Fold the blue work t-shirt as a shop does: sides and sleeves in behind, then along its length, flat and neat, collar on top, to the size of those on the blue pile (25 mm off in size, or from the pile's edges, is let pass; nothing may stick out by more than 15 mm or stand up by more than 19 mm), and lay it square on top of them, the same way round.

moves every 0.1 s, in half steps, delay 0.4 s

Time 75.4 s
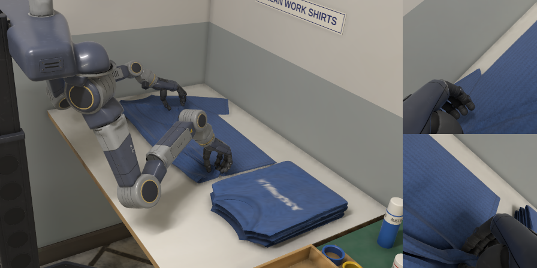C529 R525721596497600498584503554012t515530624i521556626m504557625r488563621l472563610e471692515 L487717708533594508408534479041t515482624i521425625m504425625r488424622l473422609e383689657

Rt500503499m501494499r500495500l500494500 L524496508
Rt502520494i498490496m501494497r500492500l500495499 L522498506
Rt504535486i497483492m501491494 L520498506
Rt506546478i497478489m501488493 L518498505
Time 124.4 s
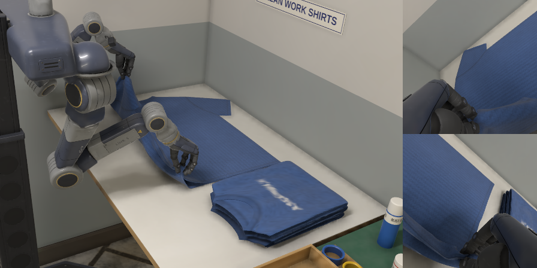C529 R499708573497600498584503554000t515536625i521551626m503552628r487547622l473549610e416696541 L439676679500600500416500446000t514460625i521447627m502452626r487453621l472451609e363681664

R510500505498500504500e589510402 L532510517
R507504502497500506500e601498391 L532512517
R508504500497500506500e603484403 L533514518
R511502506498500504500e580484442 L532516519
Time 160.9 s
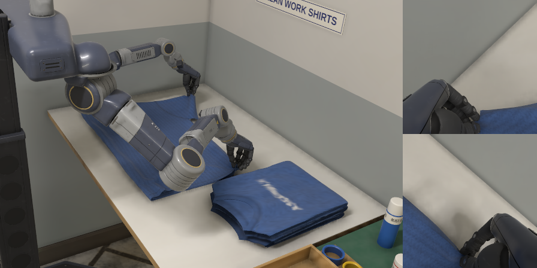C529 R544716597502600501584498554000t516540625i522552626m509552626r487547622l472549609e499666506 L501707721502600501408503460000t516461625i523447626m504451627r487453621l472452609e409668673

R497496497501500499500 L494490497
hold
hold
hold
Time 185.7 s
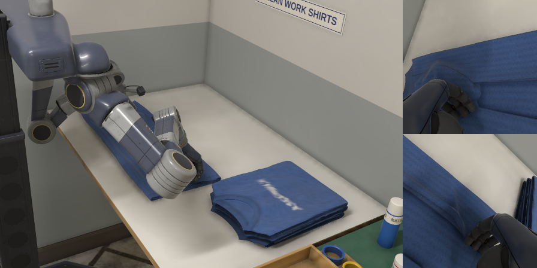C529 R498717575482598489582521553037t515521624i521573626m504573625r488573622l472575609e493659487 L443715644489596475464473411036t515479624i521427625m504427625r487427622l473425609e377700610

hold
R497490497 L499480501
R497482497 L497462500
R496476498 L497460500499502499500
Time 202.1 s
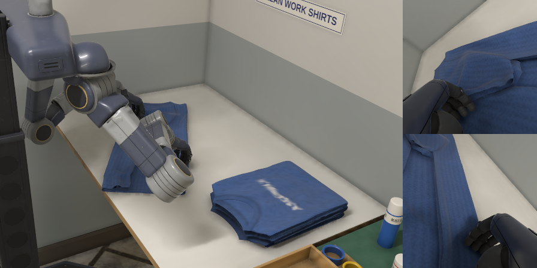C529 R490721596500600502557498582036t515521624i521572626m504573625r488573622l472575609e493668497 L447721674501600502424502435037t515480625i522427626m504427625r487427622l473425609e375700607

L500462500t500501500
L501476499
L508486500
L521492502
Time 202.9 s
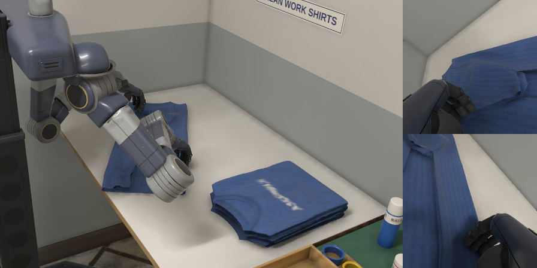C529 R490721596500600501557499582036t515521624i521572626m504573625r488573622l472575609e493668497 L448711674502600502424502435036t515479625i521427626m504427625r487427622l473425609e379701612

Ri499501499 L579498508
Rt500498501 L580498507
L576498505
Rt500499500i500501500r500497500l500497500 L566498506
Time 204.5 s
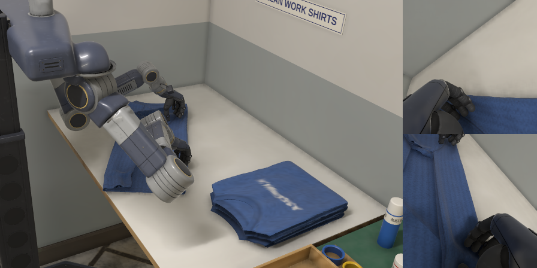C529 R490721596501600501557498582027t515528623i521570625m504570625r488566622l472568609e493668496 L486717678501600502424502435036t515479625i521427626m504427625r487427622l473425609e400697631

Rl500499500
R499504496499504499500m500498500 L509504495499504501500
R496504490499512499500r500499500 L527504488499512501500
R493504484500518500500 L544504480500518500500t502500500
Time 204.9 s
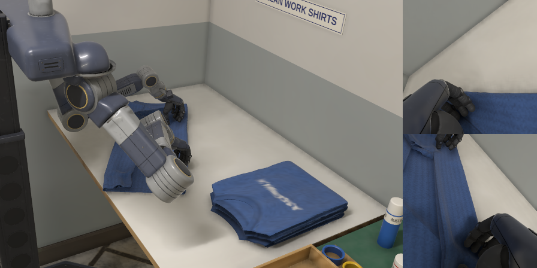C529 R490721596501600502557498582027t515527624i521569625m504569626r488564622l472566609e493668496 L486720678502600502424502435036t514479624i521427626m504427625r487427622l473425609e399698630

R495504483500520500500l500499500 L550504475500518500500
R493504481499518501500 L552504473500518500500
R493504481499518501500 L555504471500518497500t503499500
R493504481500520500500 L555504468500518497500
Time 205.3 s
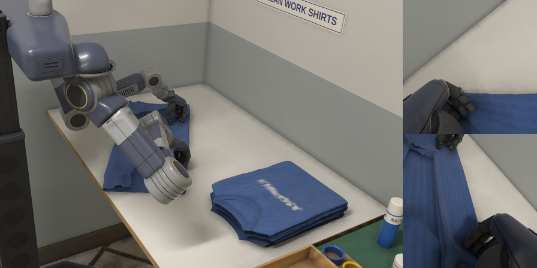C529 R489721595501600502561498579026t515527624i521569625m504568626r488563622l472565609e491670496 L490720677501600501420501440037t514480624i521428626m504427625r487427622l473425609e401697632

R492504483500520500500 L553504466499518499500t503498500
R492504483497520500500 L552504465500520500500t503498500
R491504481497520500500 L552504462500520500500t503498500
R489504480500518500500 L551504461500518497500
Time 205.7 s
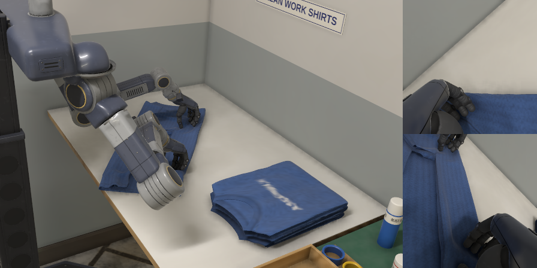C529 R488721592501600502571498570026t515528624i521569625m504568626r488563622l472564609e487674495 L502720671501600501413502451037t514480624i521428626m504427625r487427622l473425609e407694635

R488504481500518500500 L548504458500518497500t503498500
R486504480499518501500 L544504456499518499500
R485504481499518501500 L541504456500518500500t503498500
R485504481500520500500 L537504457500518500500
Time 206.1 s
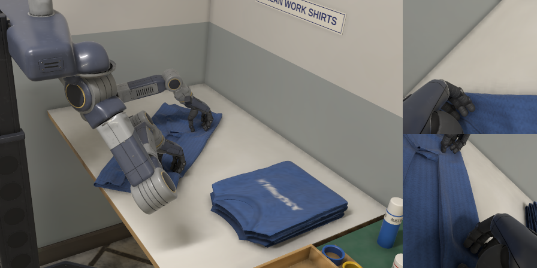C529 R487721588502600501580498559025t515528624i521569625m504568626r488563622l472564609e483677495 L514720664501600501407501464037t515480624i521428626m504427625r487427622l473425609e415690637

R482504484500520500500 L532504456499518499500t503498500
R485504487497514500500 L522504465499512499500
L509504480
R496502496
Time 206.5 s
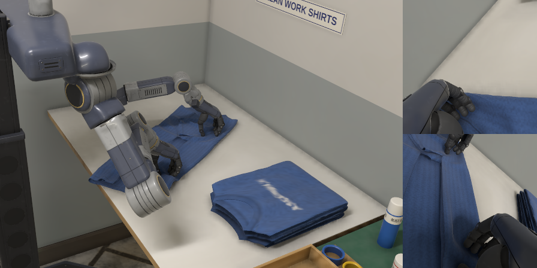C529 R484721585502600501588498548025t515528624i521569625m504568626r488563622l472564609e480680495 L523720656501600501403501477037t515479624i521428626m504427625r487427622l473425609e422686638

L499504499
hold
hold
R492504494500508500500 L508504482501508499500
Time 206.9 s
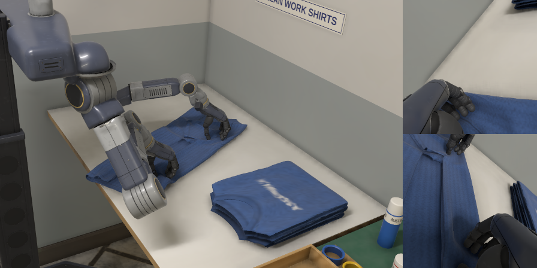C529 R482721583502600501591498541025t515528624i521569625m504568626r488563622l472564609e477682496 L528720650501600500401501484036t515479624i521428626m504427625r487427622l473425609e425684637

R485504490500516500500t500497501m500501500r499502500l500502500 L517504465501514499500
R481502488500518500500t500494501i500503500m500503500r499507500l500507500 L518504458500516500500t502499501
R481502488500516500500t500493501i500504500m500506500r500510500l501510500 L515504458499516499500
R480504491500516500500t500492501i500504500r500509500l500510500 L514504459499516499500
R480504494499516501500t500493500i500503500m500504500 L511506462500516500500
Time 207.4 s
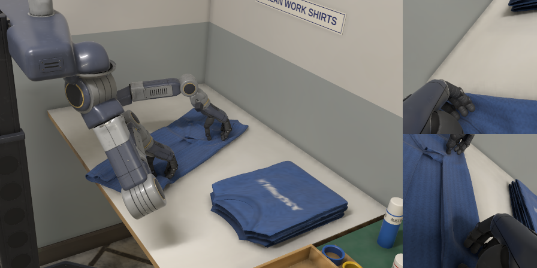C529 R481721582502600501592498538025t515528624i521569625m504568626r488563622l472564609e477683496 L529720648502600501401502488036t515479624i521428626m504427625r487427622l473425609e426684637

R480504494499516501500t500493500 L510506466500516500500
R480502497500516500500t500493500 L510504466500514500500
R480502499500514500500t500494501m499501500 L507506466497514500500
R482504501500514500500t500494501 L505506470499514499500t503498499
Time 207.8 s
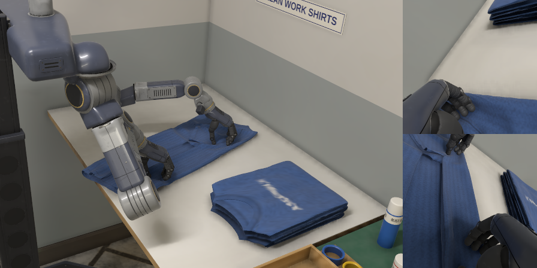C529 R477721580502600501596498527034t515524624i521573626m504573625r487573622l472575610e474686499 L533720640502600501400502499036t515479625i521428626m504427625r487427622l473425609e429682636

R482504501500514500500 L504504472499512499500
R483504502500512500500 L502504473500512500500
R483504505500512500500m500499500 L502504476500512500500t503499500
R483504505499512499500 L501504477500512500500
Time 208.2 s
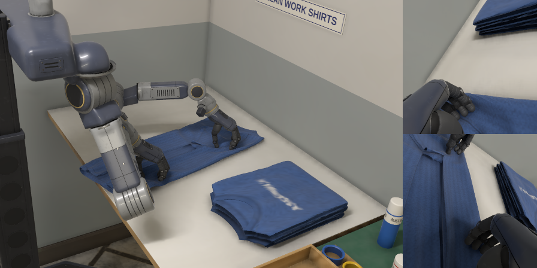C529 R473721580502600501599498516039t515520624i521574625m504575625r487574622l472576610e470690503 L536720633502600500401502510036t515479625i521428626m504427625r487427622l473425609e432680635

R483504505497510500500t501496501 L498504480499510499500
R484504507499510501500 L498504483499510499500t502500500
R486504508500510500500 L498504483499510501500
R487504507500508500500m501500500 L498504486499508501500
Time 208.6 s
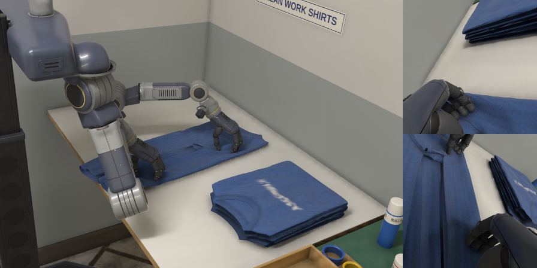C529 R470721581502600501600498507039t514520624i521574625m504574625r487574622l472576610e465693507 L537720628502600500402502519035t516478624i521428626m504427625r487427622l473425609e434678634

R490504504t502496500i500499500 L499504490
hold
hold
L496504498
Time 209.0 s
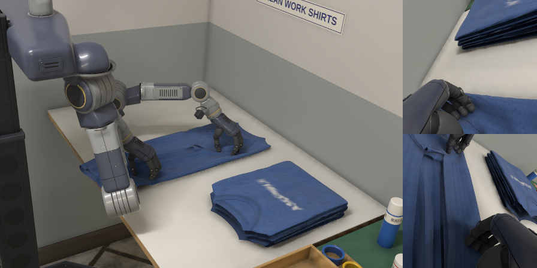C529 R467721582501600500600499500039t514520625i521574625m504574625r487574622l472576610e460696511 L537720625501600500403501526036t516479624i521428626m504427625r487427622l473425609e435677633

Lt501499501
R499500499 L496502498
R500486500 L497488500500502500500
R500470500500498500500t501498501m499500501e469510505 L499474501
R499460499500494500500t500501500m499500500e447514505 L500462500500502500500t501500500
R500458497500494500500t499503500e445512508 L499456499t499500499
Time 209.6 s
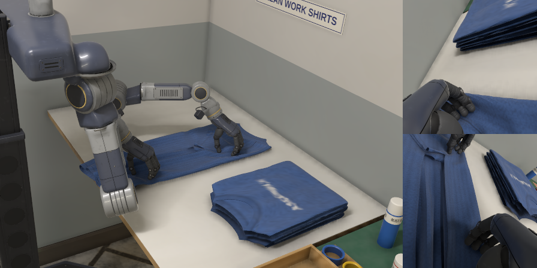C529 R467721582501600500600499499039t515519624i521573625m505574625r487574622l472576610e459697512 L537720624502600500404502527036t515479624i521428626m504427625r487427622l473425609e435677633

R501462499500494500500e460508510 L499458499501502501500t499501499
R503470497500490500500t499502500e480502505 L499462501
R502478496500486500500e503498494 L496472501499504501500
R503484494500482500500e520494486 L491480503
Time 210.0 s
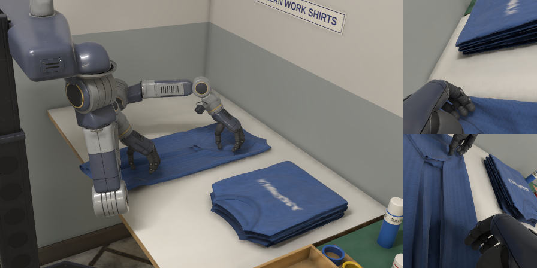C529 R467714582501600500600499502041t516517625i521573625m504574625r487574622l472576610e452698513 L537715624501600500404501528036t516478625i521428626m504427625r487427622l473425609e436677633

R503486492500478500500e530492480 L483482505500502500500
R505486490500478500500e538490476 L473482509500502500500
R506486489500478500500 L461482514500504500500
R507488487500476500500 L453484517
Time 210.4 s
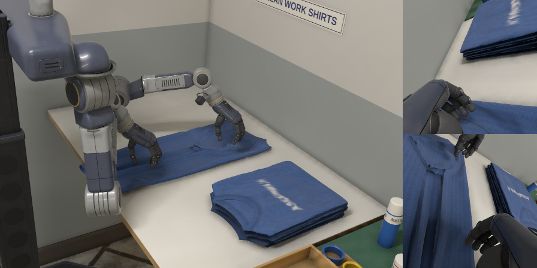C529 R468708582500600500599500511039t515520625i521573625m504573625r487574622l472576610e448699514 L537708625500600500405500530036t515479624i521428626m504427625r487427622l473425609e437674634

R509488486500476500500 L444486520500502500500
R509490486500474500500 L436486522501504501500e460528519
R510490485500474500500 L429488523
R510492485500474500500 L423490523499504501500
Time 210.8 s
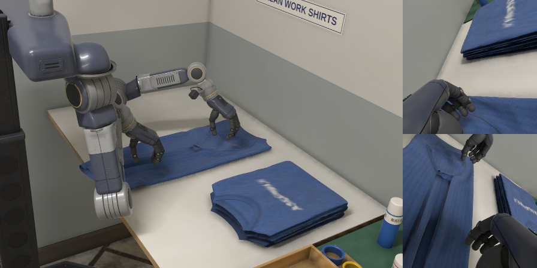C529 R469705580500600500596500528039t515520625i521573625m504574625r487574622l472576610e455697509 L531704627501600500405501532037t515479624i521428626m504427625r487427622l473425609e434677636

R509492486500474500500 L420490523499504501500
R506494486500474500500 L420492523500504500500
R505496487501472501500 L422494519501504501500
R505496490501472501500 L425496513500504503500
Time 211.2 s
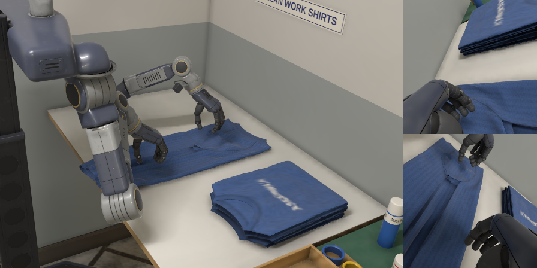C529 R472703577500600500589500546039t515520625i521573625m504574625r487574622l472576610e463692499 L516701631500600500406500534037t515479624i521428626m504427625r487427622l473425609e425684639

R502498493501472499500 L430498508499504501500
R499500493501472499500 L433500505499506501500
R496500493500472500500 L432500501501506501500
R496498490500472500500 L432500498501506501500
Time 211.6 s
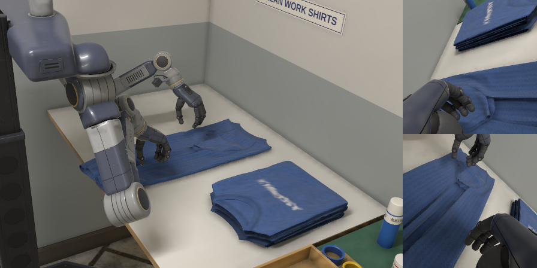C529 R474702574499600500577501563039t515520625i521573625m504574625r487574622l472576610e468683487 L499700636501600500407500537037t515479624i521428626m504427625r487427622l473425609e414690639

R493498490500472500500 L432500495499506501500
R493500490500474500500 L431500494499506501500
R490500490500472500500 L429500492
R489500488500472500500 L432498489501504501500
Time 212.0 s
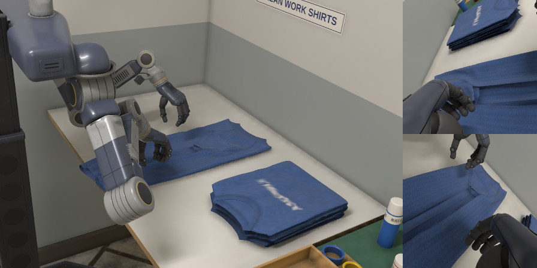C529 R474702572500600500562500579039t515520625i521573625m504574625r487574622l472576610e470673478 L485700636501600501408500540037t515479624i521428626m504427625r487427622l473425609e405695636

R489498488501474501500 L434498485501506501500
R489500488501474501500 L437500483499506501500
R489500488500474500500 L441500481499506501500
R489500488500474500500 L444500478500506500500
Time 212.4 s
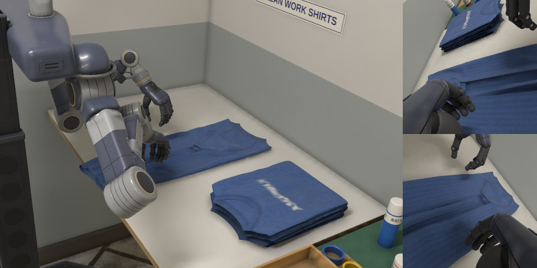C529 R472702570500600499544500590039t515520625i521573625m504574625r487574622l472576610e472661470 L470700635501600500410500543037t515479624i521428626m504427625r487427622l473425609e395699630

R488500490500476500500 L448500474500506500500
R488500490500476500500 L453500470499506501500
R488498490500476500500 L456502470500508503500
R489498491500478500500 L457504472501508501500
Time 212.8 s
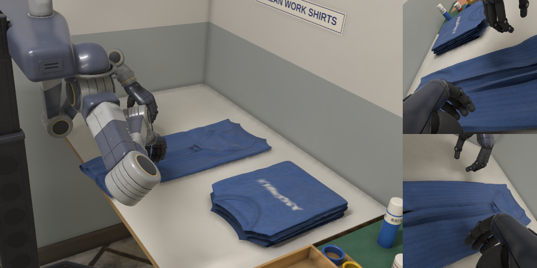C529 R470702567500600500525500597039t515520625i521573625m504574625r487574622l472576610e474648465 L457699630500600500412500547037t515479624i521428626m504427625r487427622l473425609e387701623

R487500493500480500500e510464499 L460506472500508500500
R487502493500480500500e508470500 L460506472500508500500
R487502493500480500500 L463508472500506500500
R486502494500480500500 L464508473500506500500
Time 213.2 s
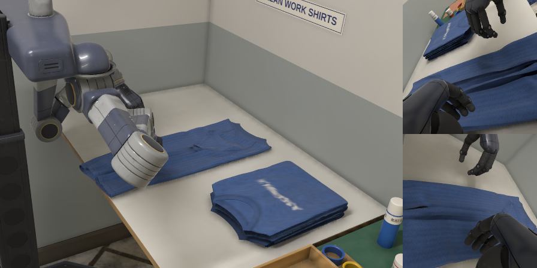C529 R468702565500600500507500600039t515520625i521573625m504574625r487574622l472576610e478635464 L447700624500600500415500552037t515479624i521428626m504427625r487427622l473425609e380701615

R486504494500482500500 L467508476499506501500
R489504494500484500500 L470506476499506501500
R490502495500486500500 L472506479500506500500
R490502495500488500500 L475506482500506500500
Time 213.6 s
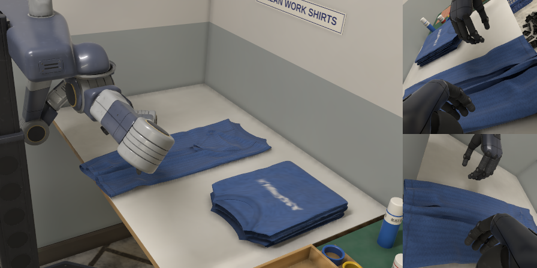C529 R466702563500600500491500600039t515520625i521573625m504574625r487574622l472576610e481627465 L439701618500600501417500556037t515479624i521428626m504427625r487427622l473425609e372700606

L483504488
hold
hold
hold
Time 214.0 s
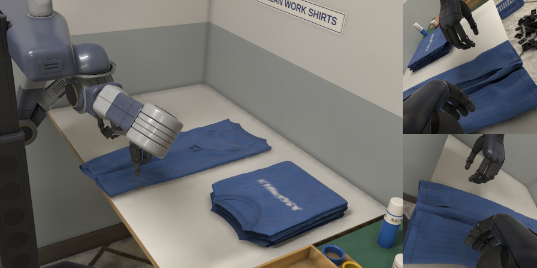C529 R464703562500600500480500598039t515520625i521573625m504574625r487574622l472576610e485620468 L433703613500600500420500560037t515479624i521428626m504427625r487427622l473425609e364697598

hold
hold
R494500503 L499500501
hold
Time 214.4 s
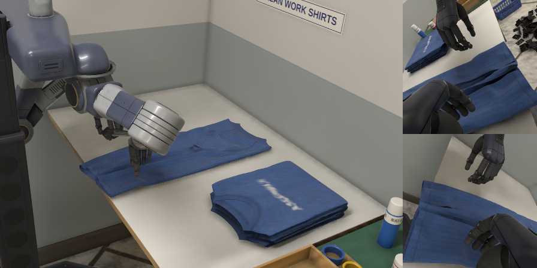C529 R464703562500600500478500598039t515520625i521573625m504574625r487574622l472576610e486619469 L432703612500600500421500561037t515479624i521428626m504427625r487427622l473425609e362695596

hold
hold
R483510502 L490514495500504500500
R467522506500502500500 L482528490500508500500
R460526510500506500500 L479534487500512500500
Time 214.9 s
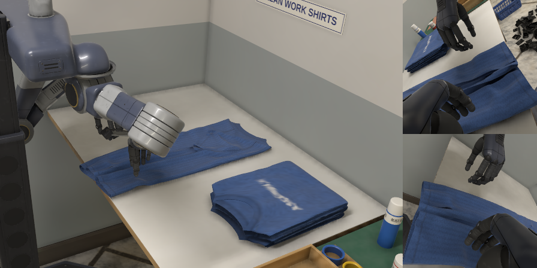C529 R463704562500600500478500598039t515520625i521573625m504574625r487574622l472576610e486620469 L432703612500600500421500561037t515479624i521428626m504427625r487427622l473425609e362695596

R460528510500506500500 L481532488501514499500
R464526509500506500500 L483524494500512497500
R473520509500506500500 L487516498500506500500e492488483
R483510508500508500500 L494508505500496500500e499490484
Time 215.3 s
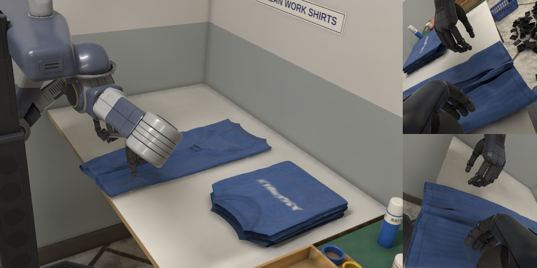C529 R460706563500600500479500598039t515520625i521573625m504574625r487574622l472576610e484628467 L430706611500600500422500563037t515479624i521428626m504427625r487427622l473425609e359693593

R496504504500512500500 L500500511500486500500
R507496504500514500500 L502496517500482500500
R515492505500514500500e497502500 L506492521500480500500
R527488508500514500500e517488503 L512488527500480500500
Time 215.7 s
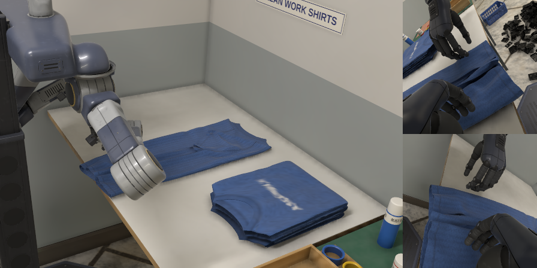C529 R453711565500600500484500599039t515520625i521573625m504574625r487574622l472576610e476646465 L427712609500600500428500569037t515479624i521428626m504427625r487427622l473425609e355690589

R537484507500514500500e517482503 L516486532500480500500
R545478507499514499500e516484502 L519480537500482500500
R551474507499514499500e518480502 L521474540500482500500
R555472506500514500500e523466504 L523470542500484500500
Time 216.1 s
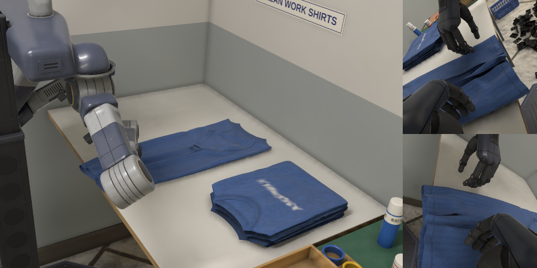C529 R454711566500600500493500600039t515520625i521573625m504574625r487574622l472576610e472650464 L428711612500600500420500560037t515479624i521428626m504427625r487427622l473425609e356689587

R558470506500512500500e523460501 L526470542500486500500
R556468505501510499500e518456502 L526470539500488500500
R549470503501508499500e516456502 L523470533500490500500
R528482501e508474500 L511480520500494500500
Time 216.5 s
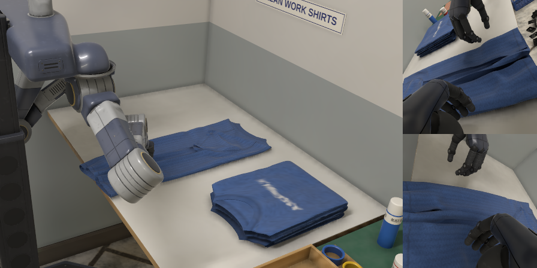C529 R464707567500600500504500600039t515520625i521573625m504574625r487574622l472576610e476646465 L432707620500600500412500548037t515479624i521428626m504427625r487427622l473425609e363694592

L501494507
R497498500
hold
L497500497
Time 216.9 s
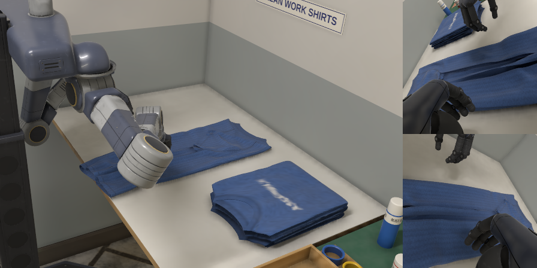C529 R476700568500600500512500599039t515520625i521573625m504574625r487574622l472576610e481636466 L438700629500600500408500539037t515479624i521428626m504427625r487427622l473425609e373699605

R490500501500496500500 L496500487
R482500501500490500500 L492500474499504499500
R475500499500484500500 L490502463499506499500
R472502499500482500500 L487502457501508499500
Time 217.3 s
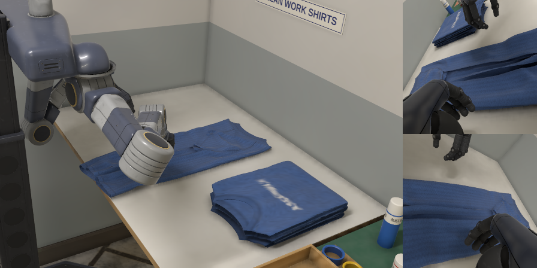C529 R477700568500600500512500599039t515520625i521573625m504574625r487574622l472576610e481635466 L438700629500600500408500538037t515479624i521428626m504427625r487427622l473425609e374700606

R472504502500480500500 L486506456501508499500
R472506502500480500500 L489508456499508499500
R472508502500478500500 L489512456499510499500
R470510501501476501500 L487514454500510500500
